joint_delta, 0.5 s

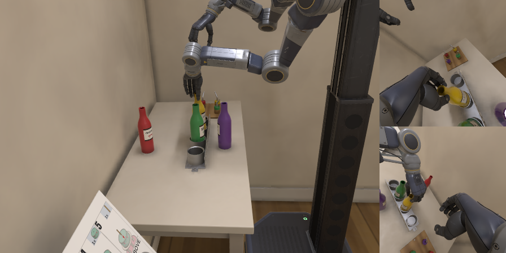R joints 76 60 -73 117 67 -80 3, 436 -248 383, 0 0 -100, 88 47 0, 37, tips 15 21 124, 21 73 126, 4 73 125, -12 73 122, -28 75 109. L joints -58 39 54 72 6 -86 -74, 458 -98 205, -1 -2 -100, -14 99 -2, 20, tips 15 -30 124, 22 -65 126, 4 -65 125, -12 -59 122, -28 -61 109. Torso joints 781. Base. Camera 348 1149 675, 11 -89 -44, -99 -9 -7

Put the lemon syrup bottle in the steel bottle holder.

R500500500500500500500501t500501500i500500500l500500500 L502491501485507520493485t502483495i499511497m500506498r500500500l500500500 B500500500
